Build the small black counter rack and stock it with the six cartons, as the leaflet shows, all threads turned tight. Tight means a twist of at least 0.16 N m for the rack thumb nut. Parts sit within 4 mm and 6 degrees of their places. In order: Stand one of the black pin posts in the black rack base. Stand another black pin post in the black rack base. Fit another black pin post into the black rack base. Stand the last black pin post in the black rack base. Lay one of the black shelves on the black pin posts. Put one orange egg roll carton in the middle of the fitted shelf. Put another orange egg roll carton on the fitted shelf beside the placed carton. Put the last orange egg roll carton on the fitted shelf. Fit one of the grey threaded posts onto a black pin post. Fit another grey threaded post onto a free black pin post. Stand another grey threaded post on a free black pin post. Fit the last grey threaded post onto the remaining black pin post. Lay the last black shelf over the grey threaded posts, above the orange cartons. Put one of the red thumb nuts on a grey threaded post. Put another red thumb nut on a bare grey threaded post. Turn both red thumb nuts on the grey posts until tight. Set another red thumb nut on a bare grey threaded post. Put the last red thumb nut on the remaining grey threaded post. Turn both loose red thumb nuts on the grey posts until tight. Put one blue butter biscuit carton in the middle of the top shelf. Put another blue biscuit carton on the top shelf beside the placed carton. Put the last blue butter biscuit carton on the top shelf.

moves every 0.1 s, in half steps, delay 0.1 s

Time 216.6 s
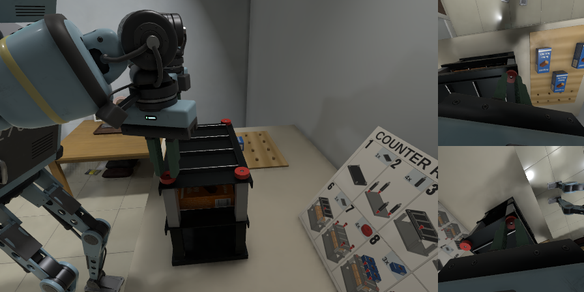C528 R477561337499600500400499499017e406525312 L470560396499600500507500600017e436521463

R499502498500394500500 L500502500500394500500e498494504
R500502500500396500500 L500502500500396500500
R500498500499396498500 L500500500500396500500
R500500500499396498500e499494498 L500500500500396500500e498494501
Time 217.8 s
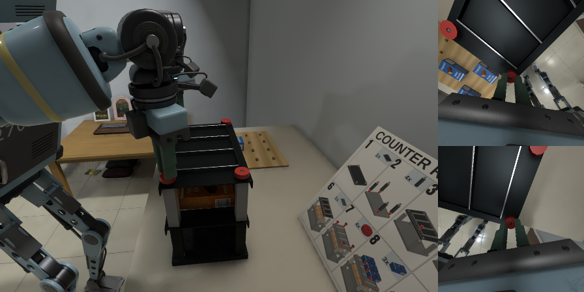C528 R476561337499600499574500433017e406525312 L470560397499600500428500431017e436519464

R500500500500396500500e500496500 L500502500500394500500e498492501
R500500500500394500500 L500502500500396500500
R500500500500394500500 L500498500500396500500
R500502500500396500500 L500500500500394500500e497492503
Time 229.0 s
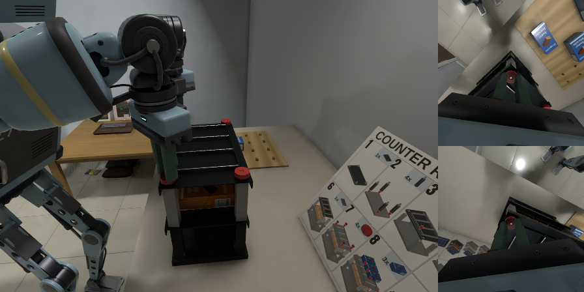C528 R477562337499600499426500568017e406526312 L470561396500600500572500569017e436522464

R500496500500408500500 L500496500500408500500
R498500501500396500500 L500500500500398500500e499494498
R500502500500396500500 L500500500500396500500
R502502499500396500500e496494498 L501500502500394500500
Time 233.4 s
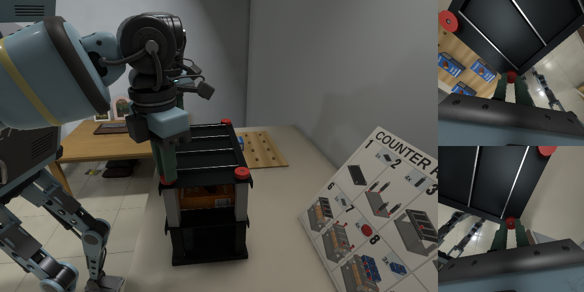C528 R476562337500600500549500413017e406526311 L470562397500600500410500457017e436519464

R503510500500610503500 L503510500501610502500e502508499
R503512500500610500500 L503510500501612502500e502508499
R502512499500610500500 L503510500500610500500e503508500
R502512499501610502500 L503510500500610500500e503510500
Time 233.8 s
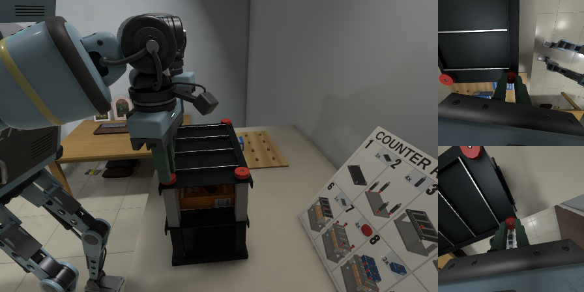C528 R476562337500600499470499405017e406526311 L470562397499600500407499537017e436520464

R504512499501610502500 L504510499500610500500e501508502
R503512500501610502500 L503510497500610500500e502508499
R501512502501610502500 L502510499500610500500e503508497
R500512500501610502500 L502510499500610500500e501508502
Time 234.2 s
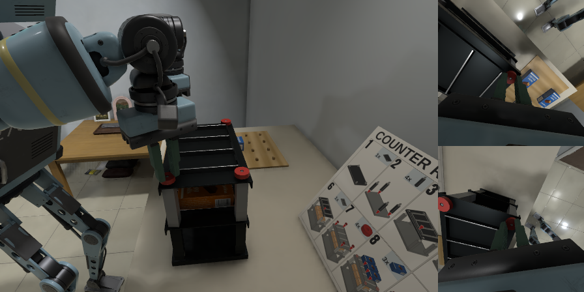C528 R476562337500600499410499457017e406526312 L470562397499600500463499593017e436521464

R500512500501612502500 L502510499500610500500e501508502
R502512499501612502500 L503510497500610500500e502506499
R500512500501610502500 L503510500500610500500
R500512500501610502500 L501510502500612500500
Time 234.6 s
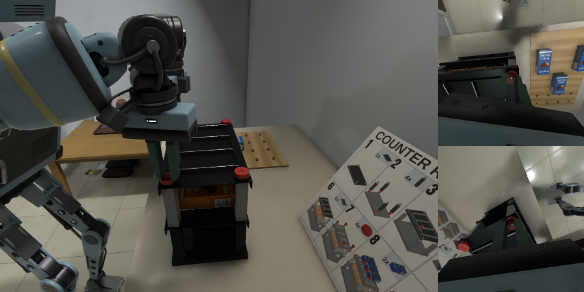C528 R476562337500600499407500537018e406526312 L470562396500600500543500590017e436522464

R500510500501602502500 L501508502501604502500
R499504498501566502500 L503502500503564500500
R499496498 L502494499500524500500
R499494498 L500492500500506500500
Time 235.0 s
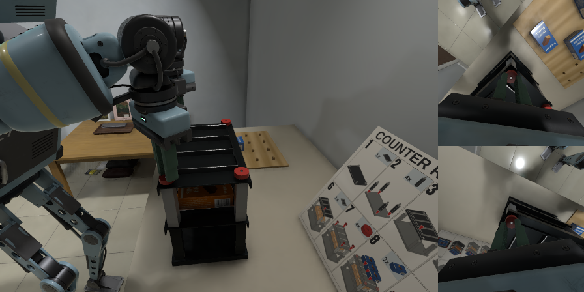C528 R476562337500600500435500576017e406527312 L470561396499600500581500559017e436523463

hold
hold
hold
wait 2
R500502500500490500518 L500502500500456500518e498492501
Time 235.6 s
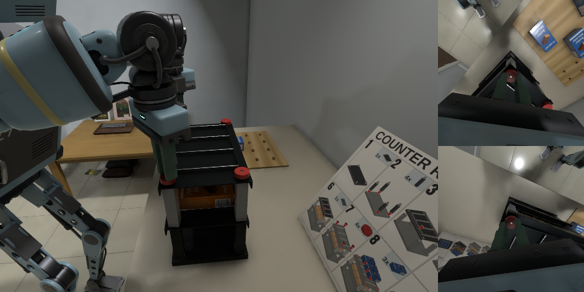C528 R476561337499600500436500577017e406527312 L470561397500600500581500559017e436522463

R500502500500478500500 L500502500500412500500
R500500500500474500500 L500500500500396500500
R500502500500472500500 L500502500500396500500
R500500500500472500500 L500500500500396500500e500496500
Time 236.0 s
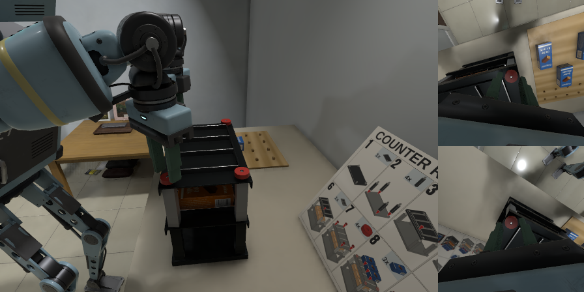C528 R476562337499600500423500563035e406527312 L470561396499600500522500598035e436522463

R500500500500474500500 L500500500500396500500
R500500500500474500500 L500500500500396500500e498492501
R500500500500472500500 L500500500500396500500
R500502500500474500500 L500500500500396500500
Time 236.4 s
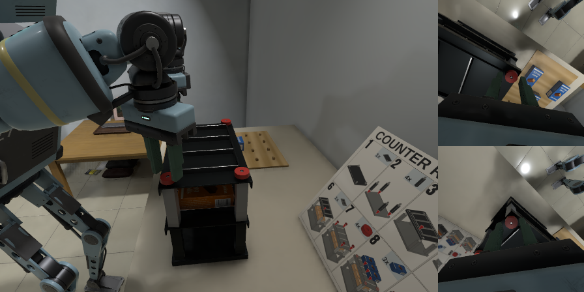C528 R476562337499600500410499543035e406527312 L470561397499600500437499578035e436520464

R500502500500474500500 L500502500500396500500
R500500500500474500500 L500500500500396500500e498492501
R500500500500474500500 L500500500500394500500
R500500500500474500500 L500500500500396500500
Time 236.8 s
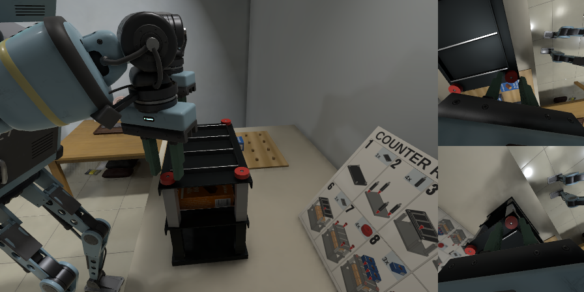C528 R476561337499600500404499527035e406527312 L470561396500600500402500518035e436519464

R500502500500472500500 L500502500500396500500e500498500
R503500500500472500500 L500500500500396500500
R500500500500474500500e499494498 L500500500500402500500e496492501
R500504500499478498500 L500506500500432500500
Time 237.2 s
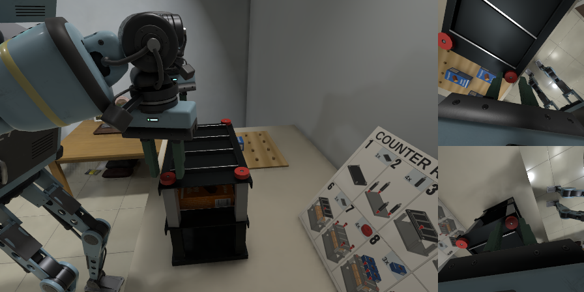C528 R477562337499600500400499506035e407526312 L470561397499600500417500444035e435518464

R499512498500480500500 L500512500500464500500
R500516500500482500500 L500514500500480500500
R501512502500484500500 L500512500500484500500
R500506500500490500500 L500508500500490500500
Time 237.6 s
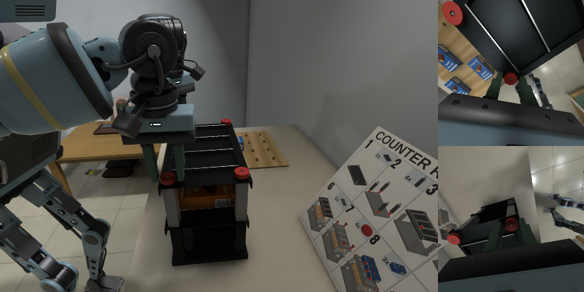C528 R476564337499600500400499492035e406528311 L470563396500600500431500428035e436519464

R500502500
hold
hold
R500500500500500500465 L500500500500500500465
hold
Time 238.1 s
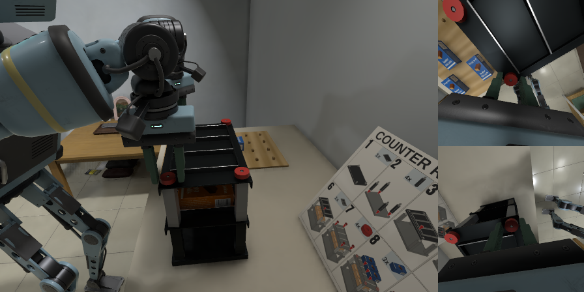C528 R476564337499600500400499490034e406528311 L470564396500600500432500427034e436519464

hold
hold
R500500500500506500500 L500500500500504500500
R500500500500514500500 L500500500500514500500
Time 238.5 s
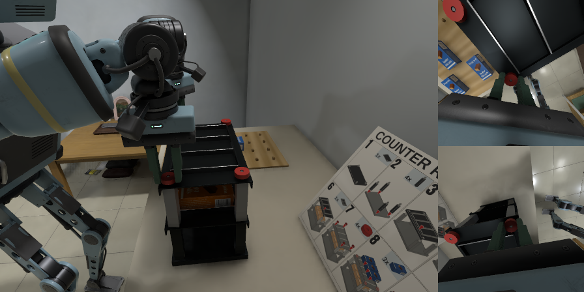C528 R476564337499600500400499491025e406528311 L470564396500600500432500427026e436519464

R500500500500520500500 L500500500500520500500
R500500500500524500500 L500500500500522500500
R500500500500524500500 L500500500500522500500
R500500500500522500500 L500500500500522500500
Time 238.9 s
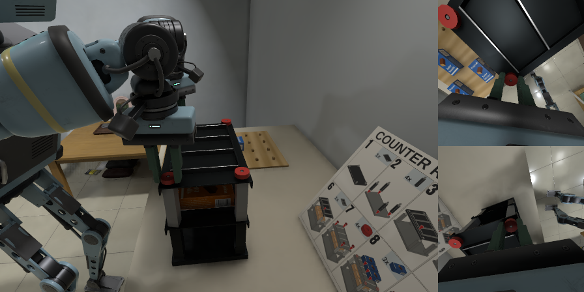C528 R476564337499600500400499506025e406528311 L470564397500600500422500438026e436520464

R500500500500522500500 L500500500500522500500
R500500500500524500500 L500500500500524500500
R500500500500496500500 L500500500500496500500
hold
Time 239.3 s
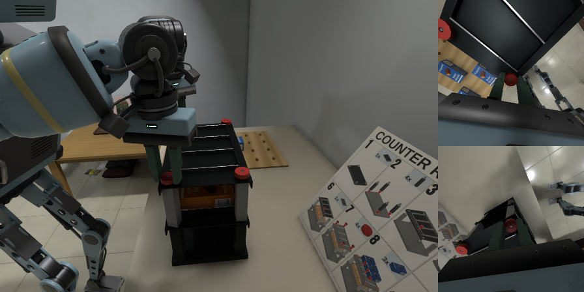C528 R476564337500600499402500520025e406528311 L470564397500600500414500448026e436520464

hold
hold
hold
R500500500500510500500
R500500500500520500500
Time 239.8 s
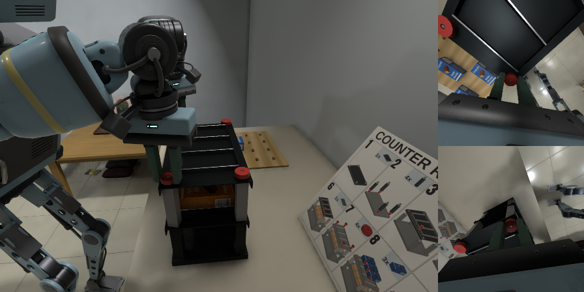C528 R476564337499600499401500515025e406528311 L470564397500600500417500444026e436520464

R500500500500524500500
R500500500500524500500
R500500500500496500500 L500500500500500500500
hold
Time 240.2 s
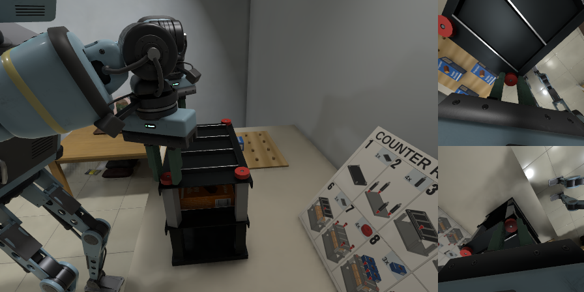C528 R476564337500600499404500528025e406529311 L470564397500600500417500444026e436520464

hold
hold
hold
R500500500500476500500 L500500500500474500500
R500500500500448500500 L500500500500446500500
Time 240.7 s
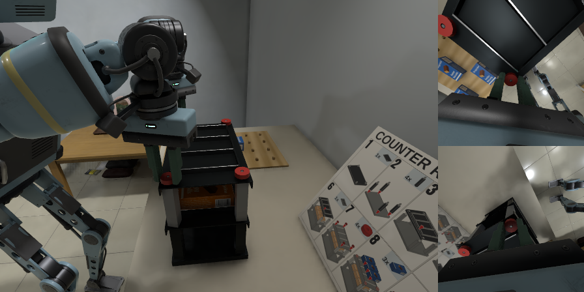C528 R476564337500600499402500521025e406529311 L470564397500600500419500441026e436520464

R500500500500438500500 L500500500500436500500
R500500500500444500500 L500500500500440500500
R500500500500466500500 L500500500500464500500
R500500500500490500500 L500500500500490500500
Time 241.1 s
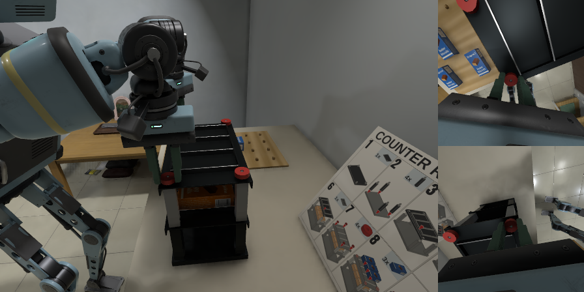C528 R476564337500600500402499479025e406529311 L471564397500600501452500412026e436521464

R500500500500514500500 L500500500500514500500e498494501
R500500500500528500500 L500500500500528500500
R500500500500522500500 L500500500500522500500
hold
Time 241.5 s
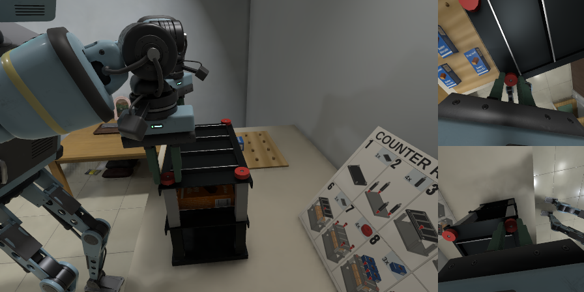C528 R476564337500600500400500491025e406529311 L470564397500600500442500419026e436520464

hold
R500500500500500500510 L500500500500500500510
L500500500500500500509
hold
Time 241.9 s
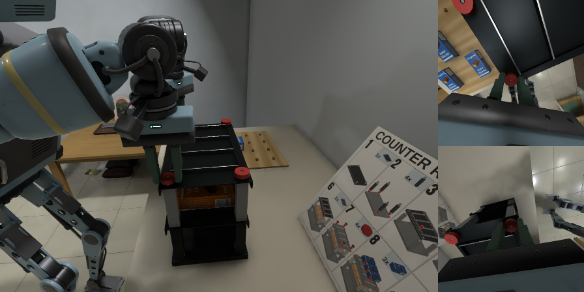C528 R476564337500600500400500492035e406529311 L470564397500600500442500419036e436520464

hold
R500494500 L500498500
R500470506499496498500 L500482500
R500448516499490498500e502464514 L501466504499498498500
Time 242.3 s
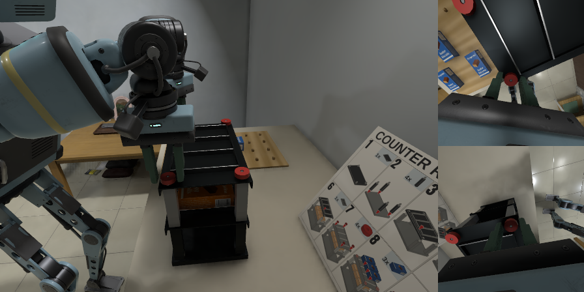C528 R476562337500600499400500490035e407528312 L471562396499600500442500419035e436519464

R501454531497480497500 L502462520499494496500
R503474546495472494500 L506470537499488493500
R504490553492466494500 L511484549498484491500
R504500553492466494500 L512502556496482490500e502496565
